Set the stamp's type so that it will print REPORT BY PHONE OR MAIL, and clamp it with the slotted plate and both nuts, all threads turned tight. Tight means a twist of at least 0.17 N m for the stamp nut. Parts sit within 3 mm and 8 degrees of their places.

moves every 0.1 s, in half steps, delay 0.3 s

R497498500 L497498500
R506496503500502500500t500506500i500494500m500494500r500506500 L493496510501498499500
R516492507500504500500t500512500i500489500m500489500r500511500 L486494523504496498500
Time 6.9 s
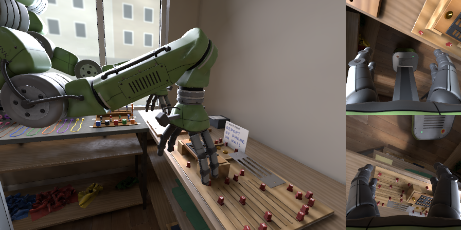C516 R511556339500600500431500572126t518426647i518574647m482574647r482426647e439519328 L485556450500600500569500428126t518574647i518426647m482426647r482574647e416509418

R537484516500508500500t500511500i500489500m500489500r500511500 L471488550508490500500
R560476527500512500500t500509499i500490499m500490499r500510499 L455480582514482500500
R582468539501516499500t500506500i500489500m500489500r500511500 L439472608520478497500
R593464547501518499500t500505500i500489500m500489500r500511500 L426468621522474494500
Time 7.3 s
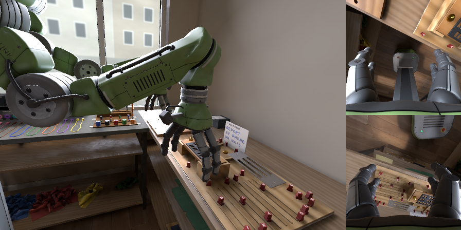C516 R514555340499600500432500573114t518435647i518565647m482565647r482435647e441518328 L483555453500600502571501429126t518574647i518426647m482426647r482574647e415509418

R590462550500518497500t500505500i500488500m500488500r500512500 L418462624522472494500
R582464550500518497500t500507500i500489500m500489500r500511500 L414460619525472494500
R562472540501514499500t500508500i500489500m500489500r500511500 L409458612525472494500
R537480525501508499500t500508500i500488500m500488500r500512500 L406454607525472491500
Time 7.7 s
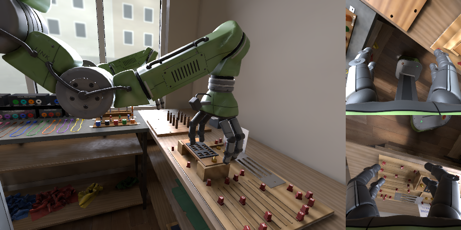C516 R532549349499600500442499581093t518444647i518552647m482552647r482448647e459514332 L470549477502599516582507444126t518574647i518426647m482426647r482574647e410509423

R516488512501504499500t500509500i500488500m500488500r500512500 L405452600524474490500
R504494504t500509500i500488500m500488500r500512500 L405450594525474488500
Rt500509500i500488500m500488500r500512500 L403448587525474488500
Rt500511500i500488500m500488500r500512500 L403448579524474487500
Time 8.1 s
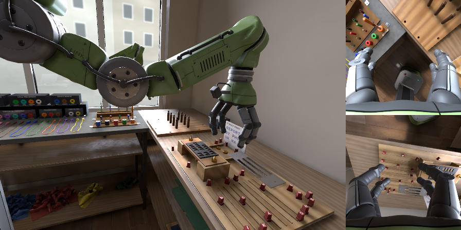C516 R544544356499600500449500586069t518453647i518538647m482538647r482462647e474509337 L451540502503594533592510463126t518574647i518426647m482426647r482574647e402510427

Rt500512500i500489500m500489500r500511500e484464496 L403446573525474485500
Rt500512500i500494500m500494500r500506500 L401442566525476485500
Rt500512500i500496500m500496500r500504500 L401440557524476484500
Rt500504499i500492498m500492498r500508498 L404438549524478481500
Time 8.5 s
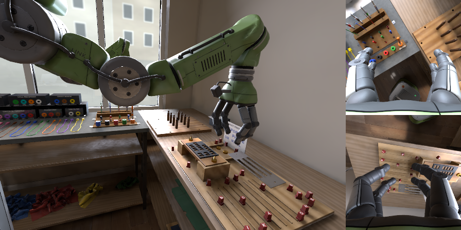C516 R544544357500600500449500586042t518466647i518524647m482524647r482476647e475509337 L430529520504587550598505483126t518574647i518426647m482426647r482574647e395511430

Rt500515494i500476490m500476490r500524490 L403438543525478480500
Rt500504500i500501500m500501500r500499500 L405436536524478481500
Rt500509498i500492497m500492497r500508497 L412438529521480481500
Rt500496503i500513505m500511504r500489504 L423442520521484481500
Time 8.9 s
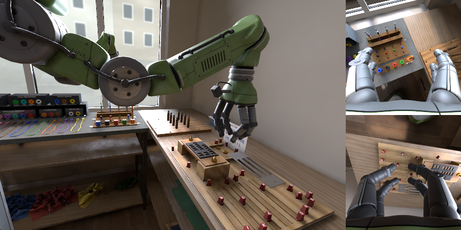C516 R545544357500600500449500586022t518478646i518515646m482515646r482485646e475509337 L410516533506576565600493500126t518574647i518426647m482426647r482574647e388512432

L439456511517488485500
Ri500509503 L462472505510492490500
L482484502504496496500
L492492500
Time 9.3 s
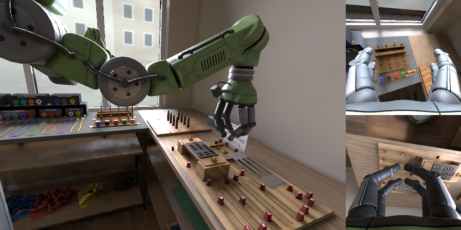C516 R544544357500600500449500586012t518484645i518512645m482512645r482488645e475509337 L392503539506564576597478511126t518574647i518426647m482426647r482574647e382513434

Rm500501500r500499500e484462496
Re484462496
hold
Re484462496
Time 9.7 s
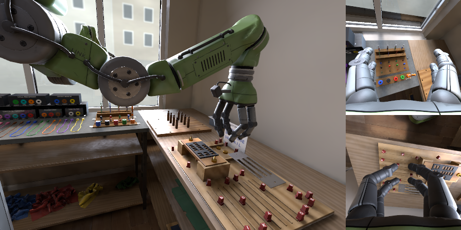C516 R544544357500600500449500586021t518481647i518518647m482518647r482482647e475509337 L388500540506562578596474512126t518574647i518426647m482426647r482574647e380513434

Re484462496 L498498496
R497498497
L498498496
R498500496
hold
Re484462496
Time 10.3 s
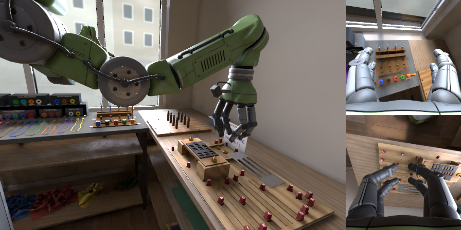C516 R544544356500600500449500586021t518481647i518518647m482518647r482482647e475509337 L388500540506562578596475513126t518574647i518426647m482426647r482574647e380513434

R499498499
hold
R499500499 L499500499
R499510499e500510500 L499508499e500512500
R499524499e500526500 L497524497e500528500
R499540499e499540501 L497540497e500542497
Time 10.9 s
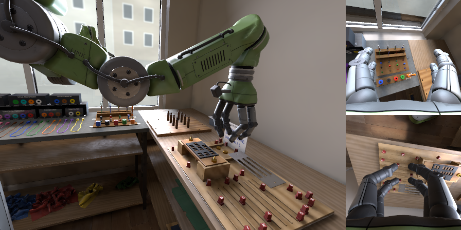C516 R544544356500600500449500586021t518481647i518518647m482518647r482482647e475509337 L388500540506562578596475513126t518574647i518426647m482426647r482574647e380513434

R499550499e500550500 L499550499e500548494
R499554499e500552500 L500552500e500548494
R499546499e500546500 L500546497e501546499
R499540499e500544500 L500542497e500546500
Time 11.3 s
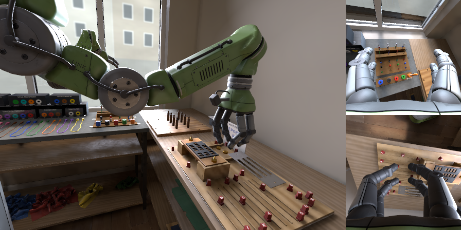C516 R544550356500600500449500586021t518481647i518518647m482518647r482482647e475514337 L388507540506562578596474512126t518574647i518426647m482426647r482574647e380518433

R500538497e500540500 L499536499e500544503
R499528499e501532501 L499526499e502536507
L497512497
hold
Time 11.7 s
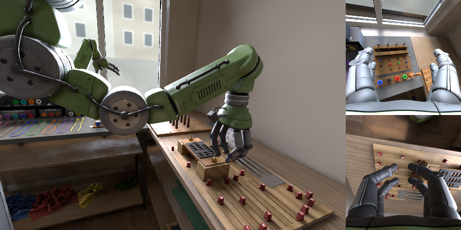C516 R544561356500600500449500586021t518481647i518518647m482518647r482482647e475524337 L388517540506562578596474513126t518574647i518426647m482426647r482574647e380528433

hold
hold
R500500497
hold
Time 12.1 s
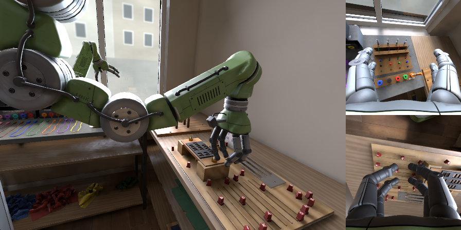C516 R544563356500600500449500586021t518481647i518518647m482518647r482482647e475528337 L388520540506562578596475512126t518574647i518426647m482426647r482574647e380533434

B508503495
B519506488
B528509483
B526509484
B516505491
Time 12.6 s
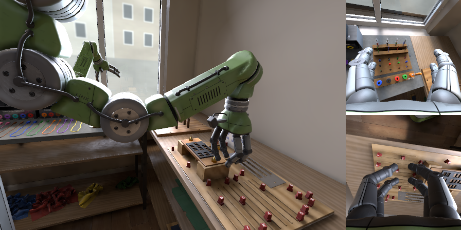C516 R545563356500600501450499587021t518481647i518518647m482518647r482482647e475528337 L390519541507562578596474511126t518574647i518426647m482426647r482574647e380533435

L499498499
hold
hold
hold
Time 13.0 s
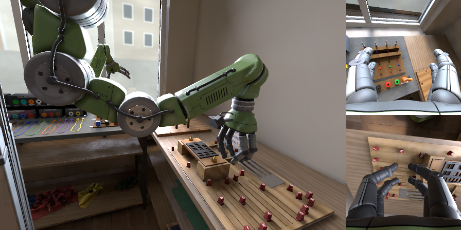C516 R551564362499600499453500588021t518481647i518518647m482518647r482482647e480528343 L404522553509563577597475508126t518574647i518426647m482426647r482574647e389533445

L504504507500500500500
hold
hold
hold
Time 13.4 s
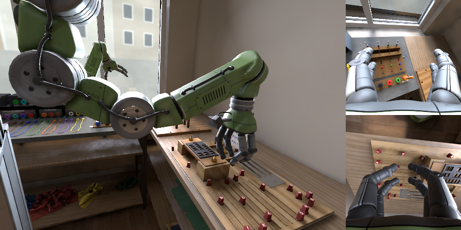C516 R549563358500600501453499588021t518481647i518518647m482518647r482482647e479528343 L401519548510561578596474508126t518574647i518426647m482426647r482574647e389533444

hold
R496500493 L494494492
R497508497
R499536499e491516497
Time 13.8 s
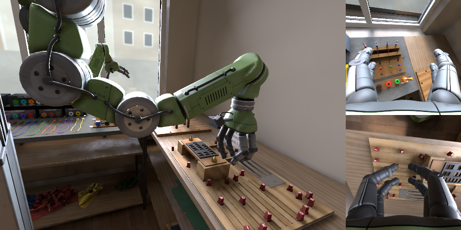C516 R550563360500600500453500588021t518481647i518518647m482518647r482482647e480528343 L402520550510562578596474508126t518574647i518426647m482426647r482574647e389533444

R497566497e484530496 L503502503e501498501
R494588492e489520497 Le501500501
R491592489
R491580492
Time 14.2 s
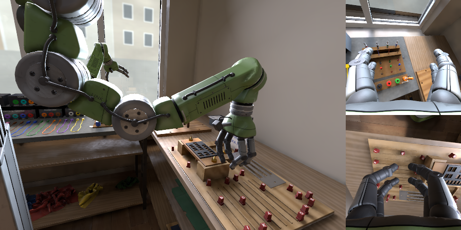C516 R549569359500600500453500588021t518481647i518518647m482518647r482482647e479530343 L402520550510562578596474508126t518574647i518426647m482426647r482574647e389533444

R496566496
R500548497
R499534499
R499520499
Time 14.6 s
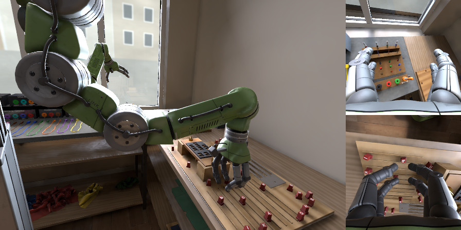C516 R548587358499600500453499588021t518481647i518518647m482518647r482482647e475536342 L402520550510562578596474508126t518574647i518426647m482426647r482574647e389533444

R500512500
R499506499
R499502499
hold
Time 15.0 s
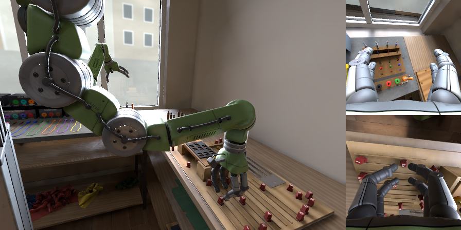C516 R549594358500600500453500588021t518481647i518518647m482518647r482482647e474539341 L402520550510562578596474508126t518574647i518426647m482426647r482574647e389533444

R499500499
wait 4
R500512500500498497500t500505500i500495500m500495500r500505500
R502524504500494497500
R499520504t500505500i500494500m500495500r500505500
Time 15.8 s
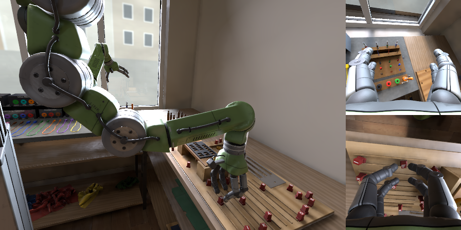C516 R548595358500600500453500588021t518481647i518518647m482518647r482482647e474540341 L402520550510562578596474508126t518574647i518426647m482426647r482574647e389533444

Rt500505500i500494500m500495500r500505500
R499500499t500505500i500494500m500495500r500505500
Rt500500499i500499500m500495500r500505500
Rm500495500r500505500
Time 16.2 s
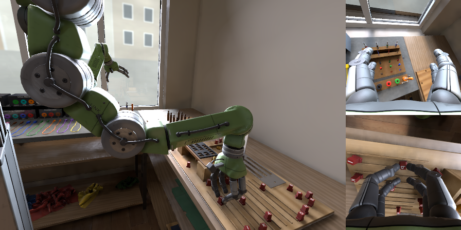C516 R549598359501600500451500587012t518486647i518513647m482514647r482486647e473541341 L402520550510562578596474508126t518574647i518426647m482426647r482574647e389533444

R499496499t500500499m500495500r500505500
R499482499t500504499i500494498m500498499r500502499
R499464499t500507498i500489496m500494496r500506496
R499434501500498500500t500507498i500488496m500493496r500507496
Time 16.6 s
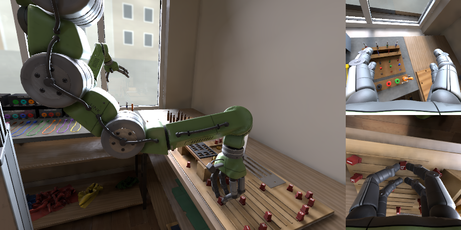C516 R549598359501600500451500587010t518486647i518512648m482508647r482492647e473541341 L402520550510562578596474508126t518574647i518426647m482426647r482574647e389533444

R499410510500494500500
R498404534499478501500i500490496
R497416564499458501500
R497446602499434501500
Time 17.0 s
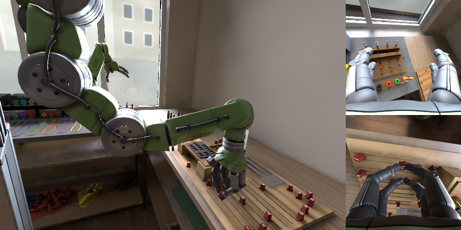C516 R548593359501600500451500587008t518487647i518511647m482506646r482494646e473539342 L402520550510562578596474508126t518574647i518426647m482426647r482574647e389533444

R496474629501414501500
R495490642501404501500
R492496642500402500500
R489498636501404499500
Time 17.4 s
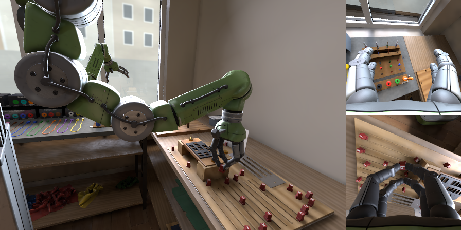C516 R548574372501600499427501568008t518487647i518511647m482506646r482494646e478531346 L402520550510562578596474508126t518574647i518426647m482426647r482574647e389533444

R489498625503410500500
R492502598503430500500
R496506565501452499500
R498516531501474499500
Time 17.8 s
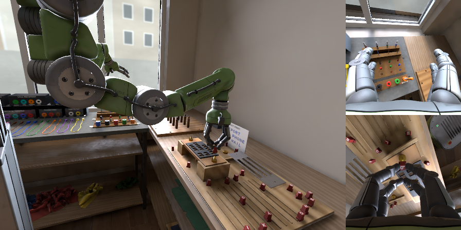C516 R547573402500600499400500504008t518487647i518511647m482506646r482494646e484525360 L402520550510562578596474508126t518574647i518426647m482426647r482574647e389533444

R500524508503490500500
R500520497
R500512497
R500508497
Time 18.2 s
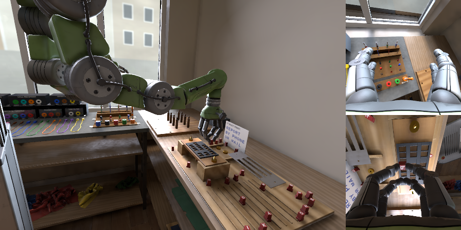C516 R545574418500600499406500465008t518487647i518511647m482506646r482494646e487522368 L402520550510562578596474508126t518574647i518426647m482426647r482574647e389533444

hold
hold
hold
hold
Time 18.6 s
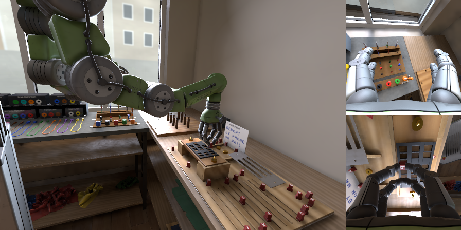C516 R546578418500600500406500465008t518487647i518511647m482506646r482494646e487523368 L402520550510562578596474508126t518574647i518426647m482426647r482574647e389533444

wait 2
R497502497500500503500
R497506497500498506500
R498508496500498506500
R500506497
R499508499
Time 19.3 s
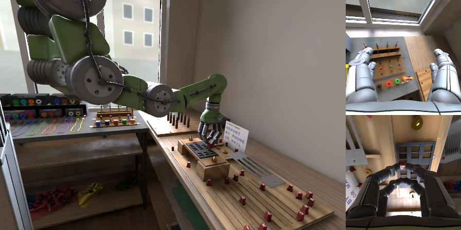C516 R545578418499600500406499465008t518487647i518511647m482506646r482494646e487524368 L402520550510562578596474508126t518574647i518426647m482426647r482574647e389533444

R497510497
R498508496
R500506497
hold
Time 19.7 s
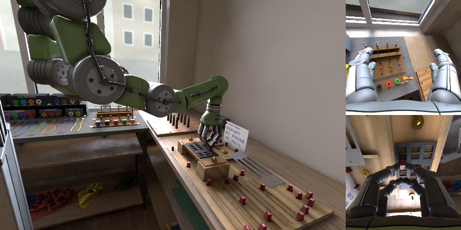C516 R545580418497600500407497464008t518487647i518511647m482506646r482494646e488523368 L402520550510562578596474508126t518574647i518426647m482426647r482574647e389533444

hold
hold
Rt500504499i500495498m500497499r500503499
R499500499500498500500t500499500i500499500m500499500r500501500
Ri500501500m500501500r500499500
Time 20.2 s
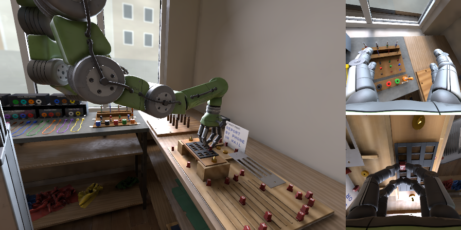C516 R545582418497600500407497464008t518487647i518511647m482506646r482494646e488524368 L402520550510562578596474508126t518574647i518426647m482426647r482574647e389533444

R500500497500500500500t500498500i500502500m500502500r500498500
R500500497500502500500t500498500i500502500m500502500r500498500
R500496497t500497500i500503500m500503500r500497500
R497482497t500495499i500507499m500509500r500491500
